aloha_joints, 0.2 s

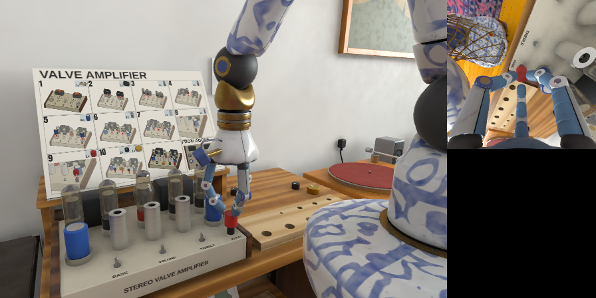R joints -69 17 -34 134 17 32 27, 335 198 915, 1 1 -100, 100 -9 1, 20, tips 0 -17 147, 16 9 147, -16 9 147. Torso joints 547. Base. Camera -84 456 1151, 84 -48 -25, -49 -87 1
[-1.197, 0.289, -0.590, 2.337, 0.289, 0.557, 0.475, 0.14, 0.000, -0.017, 0.147, 0.016, 0.009, 0.147, -0.016, 0.009, 0.147, 0.547, 0.000, 0.000, 0.000]

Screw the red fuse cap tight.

[-1.074, 0.272, -0.474, 2.329, 0.260, 0.567, 0.122, 0.09, 0.000, -0.013, 0.147, 0.012, 0.007, 0.147, -0.011, 0.006, 0.147, 0.547, 0.000, 0.000, 0.000]
